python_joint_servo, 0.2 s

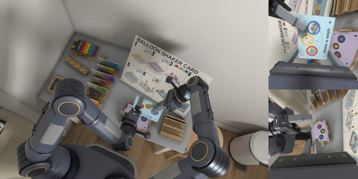R joints 14 46 17 76 0 87 104, 469 -152 184, -44 50 -75, 86 1 -51, 16. L joints -38 55 18 118 66 -71 52, 443 -72 157, 86 2 -51, -51 1 -86, 104. Torso joints 533. Base. Camera 177 -126 1109, 33 11 -94, 41 -91 4
right.servo_j([0.246, 0.796, 0.302, 1.320, 0.008, 1.513, 1.808])
right.gripper.move(0.016)
left.servo_j([-0.667, 0.962, 0.308, 2.063, 1.150, -1.243, 0.900])
left.gripper.move(0.104)
torso.move(0.533)
base.move(0.000, 0.000, 0.000)

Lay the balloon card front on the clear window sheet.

right.servo_j([0.253, 0.783, 0.299, 1.246, 0.005, 1.587, 1.793])
left.servo_j([-0.658, 0.959, 0.314, 2.063, 1.157, -1.226, 0.894])
left.gripper.move(0.102)
